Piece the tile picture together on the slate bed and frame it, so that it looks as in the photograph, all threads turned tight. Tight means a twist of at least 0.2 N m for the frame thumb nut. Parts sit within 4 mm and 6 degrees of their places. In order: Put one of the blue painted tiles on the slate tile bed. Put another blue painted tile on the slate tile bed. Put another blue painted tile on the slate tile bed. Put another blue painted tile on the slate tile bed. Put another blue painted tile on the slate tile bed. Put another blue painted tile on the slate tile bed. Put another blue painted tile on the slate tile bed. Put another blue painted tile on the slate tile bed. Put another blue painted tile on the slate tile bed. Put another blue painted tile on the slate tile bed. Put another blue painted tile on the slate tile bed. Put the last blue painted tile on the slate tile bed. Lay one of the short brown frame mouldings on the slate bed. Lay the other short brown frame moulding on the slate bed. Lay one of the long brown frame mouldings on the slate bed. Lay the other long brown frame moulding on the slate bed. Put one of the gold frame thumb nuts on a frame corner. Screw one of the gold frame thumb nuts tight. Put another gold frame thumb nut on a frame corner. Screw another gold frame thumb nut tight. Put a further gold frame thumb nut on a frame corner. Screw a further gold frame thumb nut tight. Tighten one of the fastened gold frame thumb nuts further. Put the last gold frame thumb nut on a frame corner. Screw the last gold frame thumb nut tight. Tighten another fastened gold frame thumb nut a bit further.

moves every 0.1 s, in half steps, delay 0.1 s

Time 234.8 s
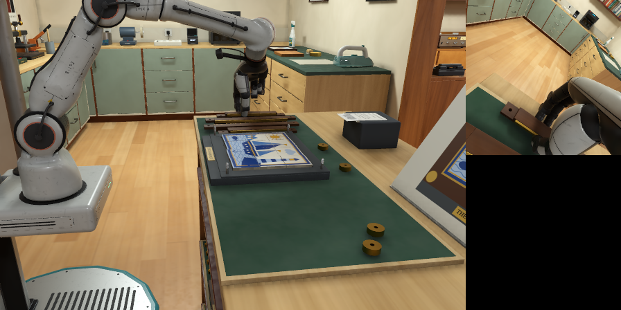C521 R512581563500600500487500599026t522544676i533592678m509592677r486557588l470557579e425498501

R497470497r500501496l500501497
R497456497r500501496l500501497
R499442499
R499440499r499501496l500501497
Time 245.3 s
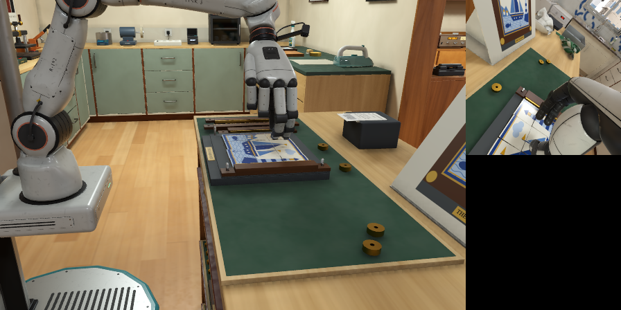C521 R529564465500600503514503401039t521536676i533596678m509597678r486557594l470555584e416493489

R477498624507500502500
R476500623508500503500
R478502621508500503500
R479508623508500503500
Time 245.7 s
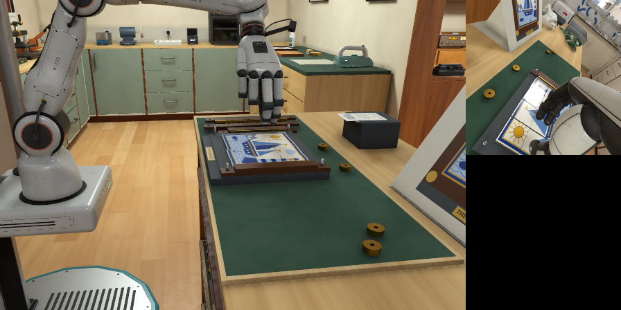C521 R524564492500600506514506401039t521536676i533596678m509597678r486557594l470555584e414492496

R479512620
R479518614507498502500
R481522604507498502500
R486520580507500502500
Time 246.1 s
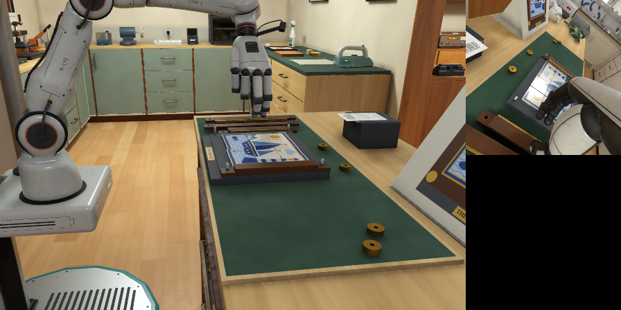C521 R520566518499600510514510401039t521536676i533596678m509597678r486557594l470555584e416494503

R489516555
R494506528
hold
hold
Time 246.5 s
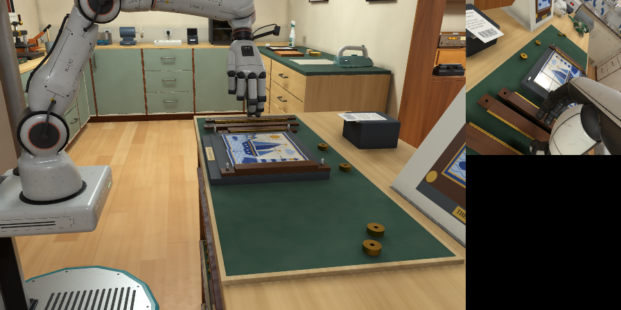C521 R518570532498599512514512402039t521536676i533596678m509597678r486557594l470555584e418496508

hold
hold
hold
R499498496
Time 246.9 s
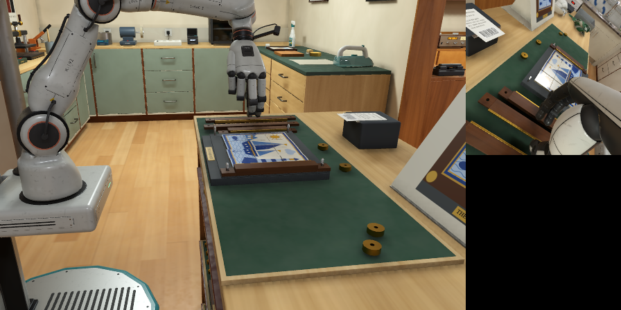C521 R518570532498599512514513402039t521536676i533596678m509597678r486557594l470555584e418496508

hold
hold
hold
R496510498501498499500
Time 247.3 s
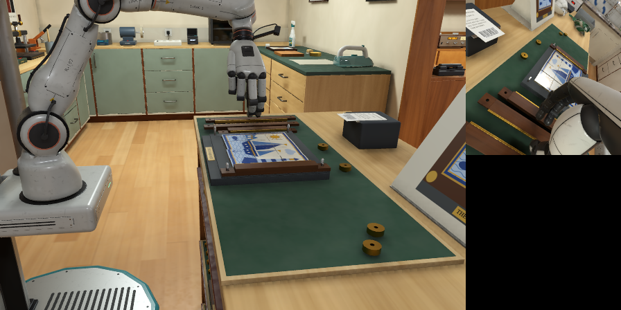C521 R518570532498599513514513402039t521536676i533596678m509597678r486557594l470555584e418496508

R494522497501496499500
R494526497
R497522497
R499516499500500500500
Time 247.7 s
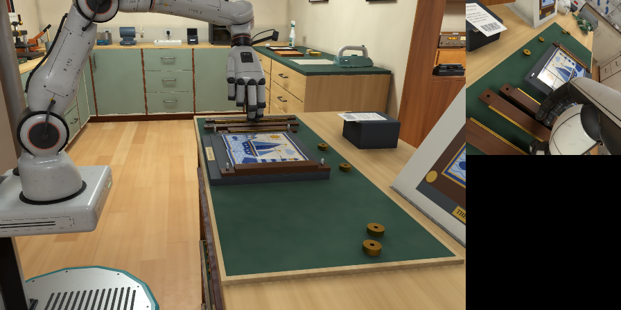C521 R518574531498599513516513402039t521536676i533596678m509597678r486557594l470555584e417496507

R499512499
R497506503
R496500507
R494498514
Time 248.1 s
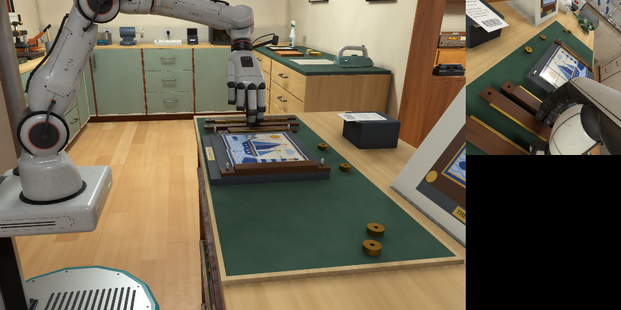C521 R518577532498599513516513402040t521536676i533596678m509597678r486557594l470555584e418496507

R494498517
R495498518
R495498515
R496498510
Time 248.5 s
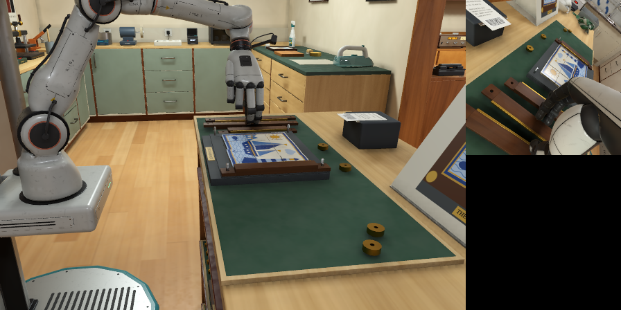C521 R517577536498599513516513402040t521536676i533596678m509597678r486557594l470555584e418497509

R497498503
hold
Ri501500500
hold
R500490497
R499482496m500499500
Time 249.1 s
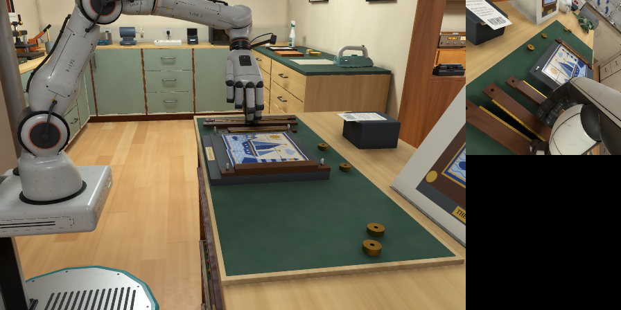C521 R517577537498599513516513402040t521536676i534597678m509597678r486557594l470555584e418497509

R499470496
R497462494500496500500i499500500
R499468493500476500500
R500480489499456499500
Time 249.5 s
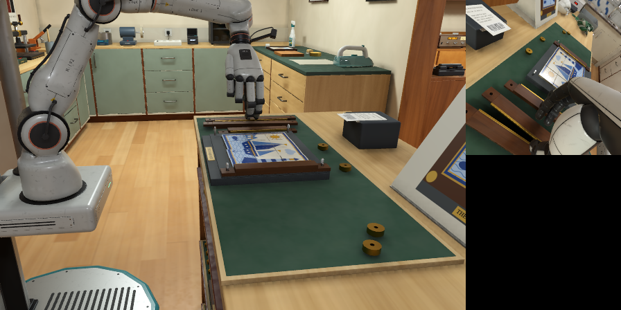C521 R517570536498599513519513403039t521536676i534597678m509596678r486557594l470555584e416495508

R497486486497442497500
R497484486497436497500
R497484486497434497500
R497488486499434496500
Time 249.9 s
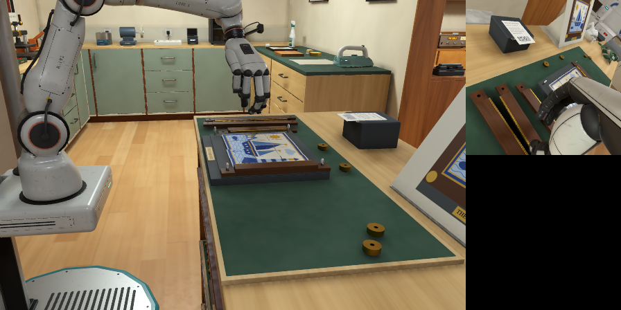C521 R517568534493599509559511420039t521536676i533597678m509596678r486557594l470555584e405490501

R497492486499436496500
R497492486499434496500
R497494486500436494500
R497496486502440493500
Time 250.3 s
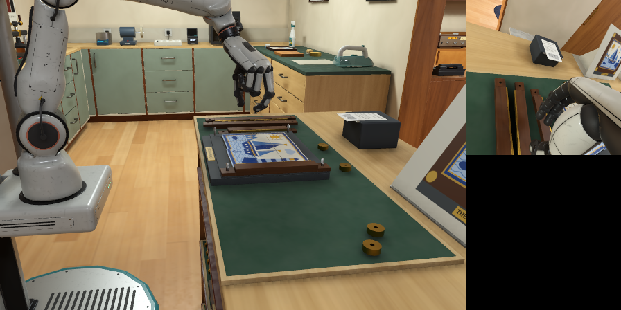C521 R516566531491599504588510453039t521536676i533597678m509596678r486557594l470555584e398487496

R497496486502446496500
R497496489502450496500
R497498489502456496500
R497498489502460496500
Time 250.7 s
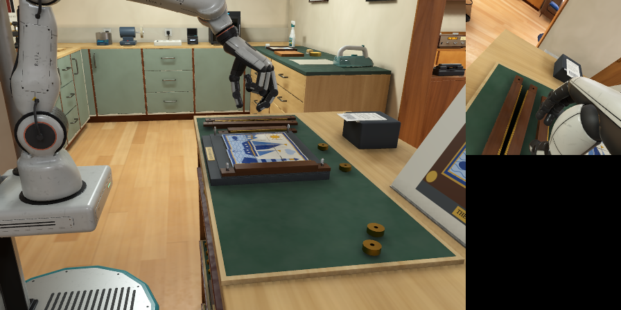C521 R516566528492600500599508493039t521536676i533597678m509596678r486557594l470555584e391486492

R499500490503464497500
R497500491503464497500
R497500491501466499500
R497498491501466499500
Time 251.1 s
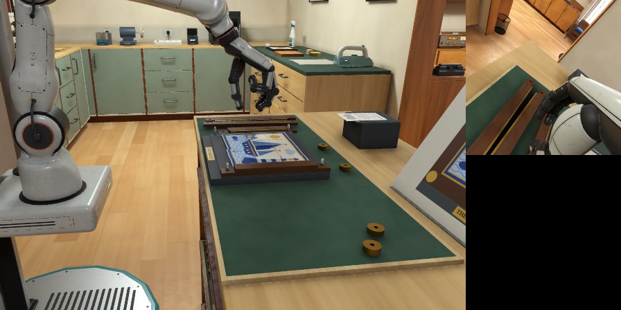C521 R516566526494600498596506526039t521536676i533597678m509596678r486557594l470555584e390486490

R499498490501466499500
R499498490501466499500
R499500490501464499500
R499500490503464497500
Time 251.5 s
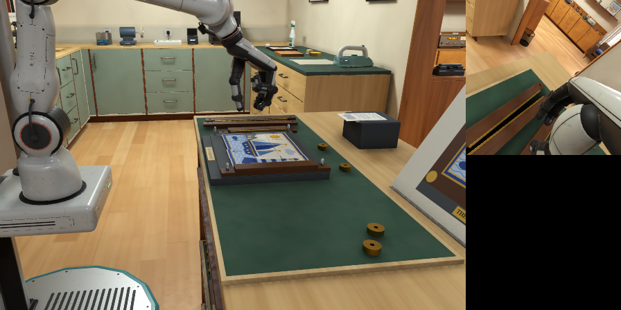C521 R516566525495600497588506547039t521536676i533597678m509596678r486557594l470555584e391486490

R497498491503464497500
R497498491501462499500
R497502489501460501500
R497504489501456501500
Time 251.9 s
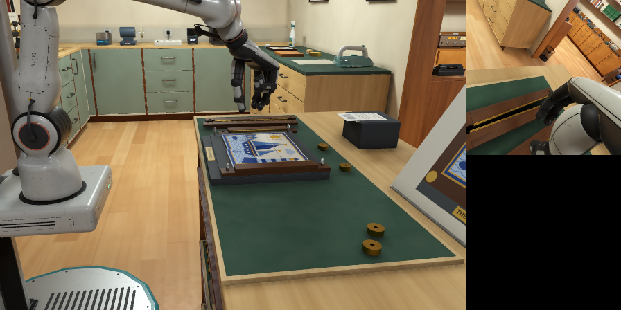C521 R516566523498600497571503570039t521536676i533597678m509596678r486557594l470555584e395486489

R499504487503454500500
R499504487503452500500
R499506487501450501500
R497508489501448501500
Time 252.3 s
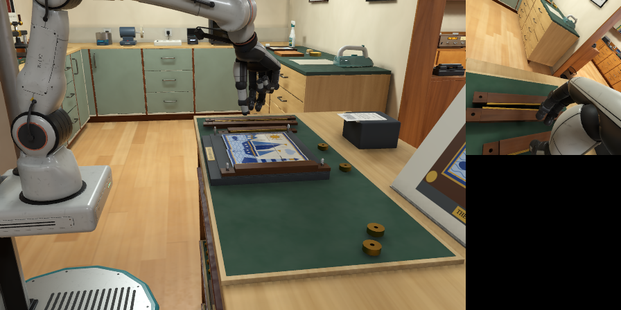C521 R516567521500600498539502592039t521536676i533597678m509596678r486557594l470555584e407489488

R496510487501446501500
R497510486501448501500
R499510487500454503500
R499508490501462504500
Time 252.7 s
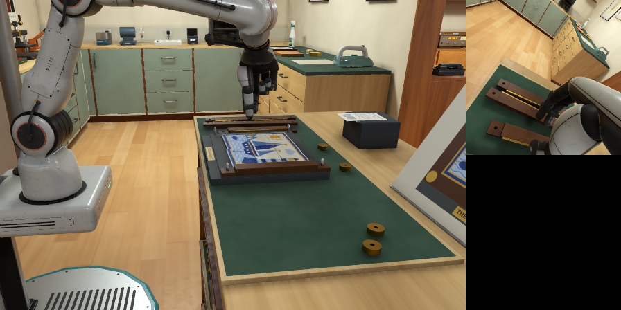C521 R516568519502600500505500600039t521536676i533597678m509596678r486557594l470555584e416493487

R497504494500480503500
hold
R496498498499500501500
R499500499
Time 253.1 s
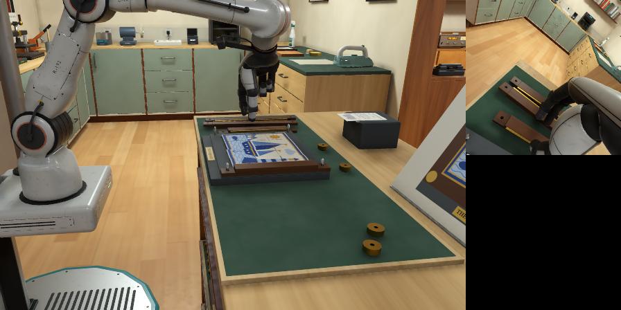C521 R515569518501600501487500599039t521536676i533597678m509596678r486557594l470555584e421495487

R499504499
R497518500499498501500
R496534498
R496542498500498500500
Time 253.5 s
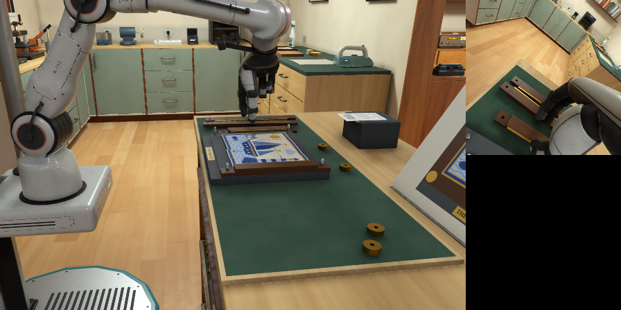C521 R515572518500600500486500599039t521536676i533597678m509596678r486557594l470555584e423496487

R496540498
R499528499
R499518499500500500500
R499508499
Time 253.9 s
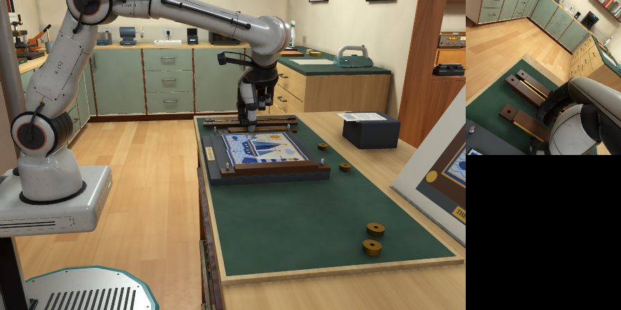C521 R515580518500600500486500599039t521536676i533597678m509596678r486557594l470555584e424497487

hold
hold
Rt500502500i500498500m500498500
Rt500508500i500492500m500492500
Rt500511500i500489500m500489500
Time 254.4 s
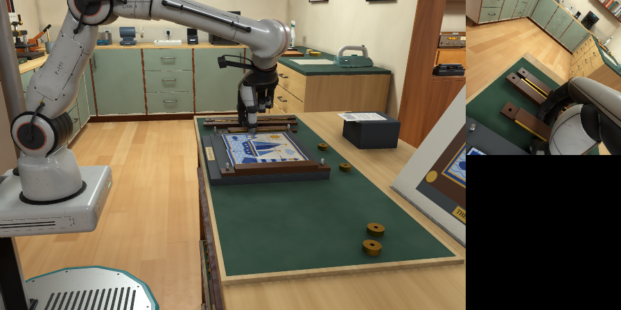C521 R515581518500600500486500599037t521537676i533595678m509595678r486557594l470555584e424497487

Rt500501500i500501500m500500499
Rt501508497i499499498m500499497r500500498l500501498
Rt502519494i499494497m499494496r500500496l501500496
Rt503525492i499489497m499489496r500500496l501501496
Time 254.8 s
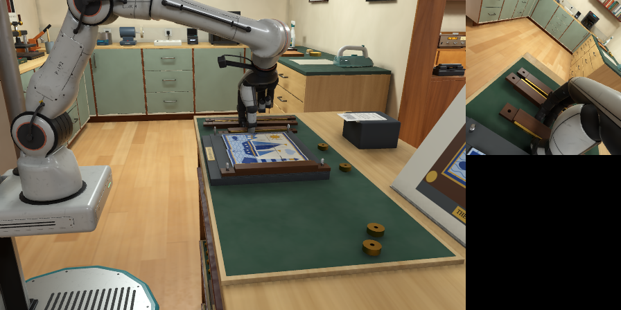C521 R515581518500600500486500599028t521542676i533592677m509592677r486557593l470556583e424497487

R497492500t502522493i499488497r500500496l501501496
R497484500t502523493i498486497m500487496r500500496l501501496
R499468499r500501496
R499456499i498487496r500501496l500501497
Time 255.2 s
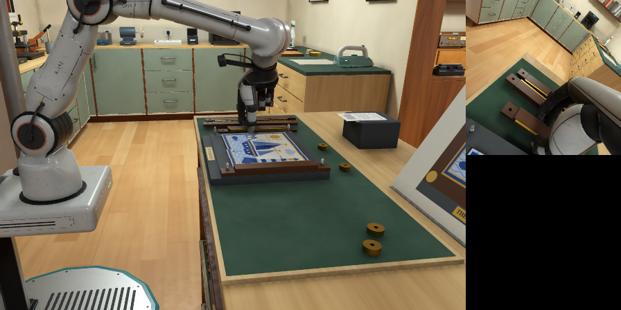C521 R515580518500600500486500599026t521544675i533591678m509591677r486557588l470557578e423496487

R499444499t502524492r500501496l500501497
R497444500
R499462499r500501496l500501497
hold
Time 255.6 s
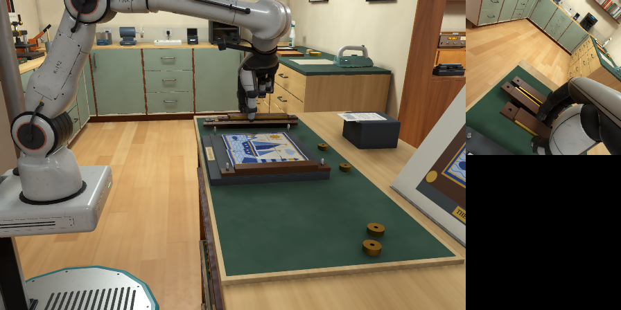C521 R515569518500600500486500599026t521543676i533591677m509591677r486558583l470558575e422496487

hold
R497498500r499502499l500501499
hold
hold
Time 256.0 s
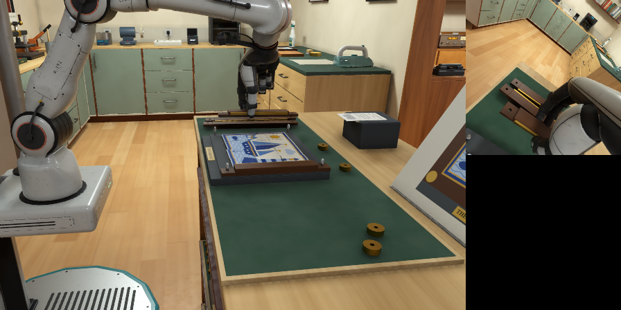C521 R515568517500600500486500599026t521543676i533591677m509591677r486559580l469559572e422496487

hold
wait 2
R492494480
R487490457
R483492439
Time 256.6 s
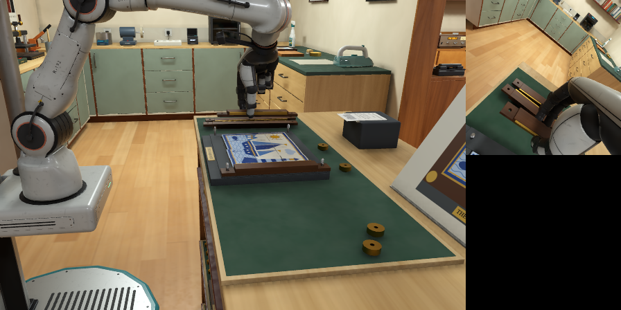C521 R514567515500600500486500599026t521543676i533591677m509591677r486560580l469560572e422495487

R482498432
R484504440500500500500
R487506457
R492504477
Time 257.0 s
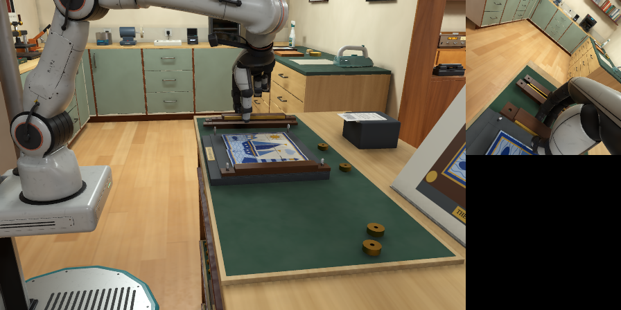C521 R510567501501600501486499599026t521543676i533591677m509591677r486560580l469560572e418494482

hold
hold
hold
R497500497
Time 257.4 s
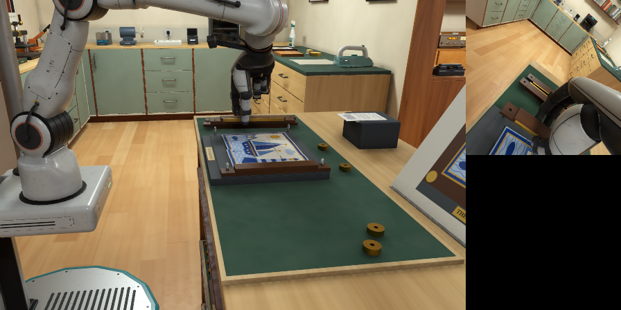C521 R510568500500600500486500599026t521543676i533591677m509591677r486560580l469560572e418494482

R496502496499498499500
R496506496
R497508500
R497506500
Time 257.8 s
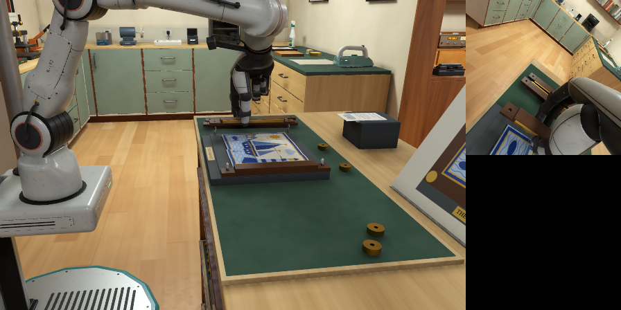C521 R510569500501600500485501599026t521543676i533591677m509591677r486560580l469560572e418494482

R496502498
R497500500
R499500501
R500500503
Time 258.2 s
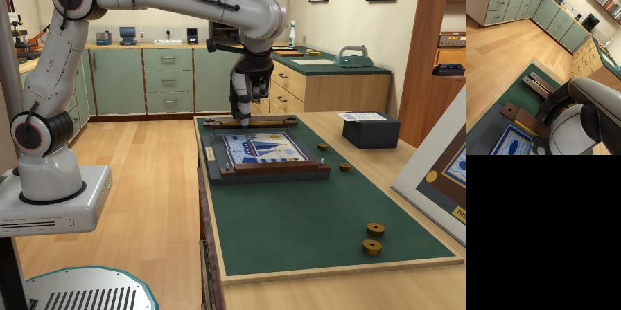C521 R510570500501600500485500599026t521543676i533591677m509591677r486560580l469560572e418494482

R500500500
R500498497
R499498496
R499500496
